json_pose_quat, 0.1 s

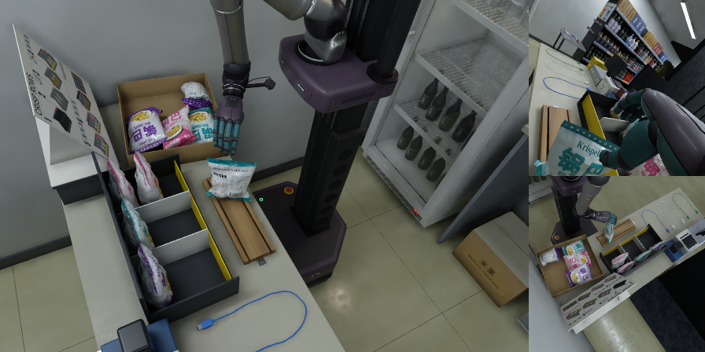R 368 108 1052, 23 41 -88, 44 77 47, 61, tips 15 10 125, 21 87 125, 4 85 125, -12 86 122, -28 88 109. Base. Camera 683 838 1896, -32 -55 -77, -90 42 8
{"arm": {"position": [0.368, 0.108, 1.052], "rotation": [0.060, 0.248, 0.938, 0.233], "gripper": 0.061, "thumb": [0.015, 0.010, 0.125], "index": [0.021, 0.087, 0.125], "middle": [0.004, 0.085, 0.125], "ring": [-0.012, 0.086, 0.122], "little": [-0.028, 0.088, 0.109]}, "base": [0.000, 0.000, 0.000]}

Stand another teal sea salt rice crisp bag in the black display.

{"arm": {"position": [0.367, 0.107, 1.051], "gripper": 0.062, "thumb": [0.015, 0.008, 0.125], "index": [0.021, 0.085, 0.125], "middle": [0.004, 0.086, 0.125]}}
